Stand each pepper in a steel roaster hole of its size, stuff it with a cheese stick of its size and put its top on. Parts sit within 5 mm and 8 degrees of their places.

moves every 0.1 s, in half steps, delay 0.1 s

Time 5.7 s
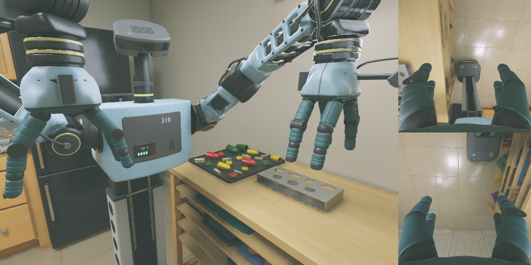C513 R454525319500600500580500560112t519434631i519566631m481566631r481434631e383482343 L549524331500600500420500440112t519566631i519434631m481434631r481566631e529496402

B505503472
B504503478
B503502484
B501501490
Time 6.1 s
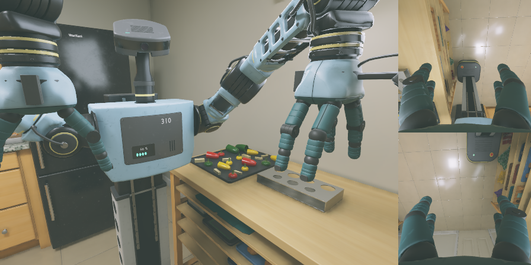C513 R448525318500600500584500554112t519434631i519566631m481566631r481434631e378482348 L543524323500600500416500446112t519566631i519434631m481434631r481566631e529496394

hold
hold
hold
hold
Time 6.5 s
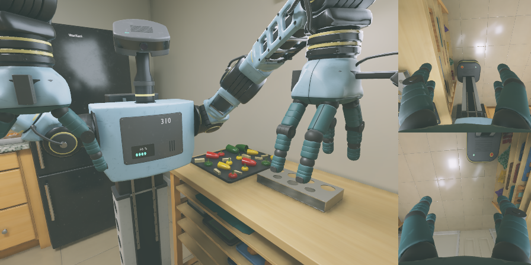C513 R446525318500600500585500553112t519434631i519566631m481566631r481434631e377482349 L542524322500600500415500447112t519566631i519434631m481434631r481566631e528496392

hold
hold
hold
Lt500499500i500501500m500501500r500499500
L503498516500502506500t500488500i500512500m500512500r500488500
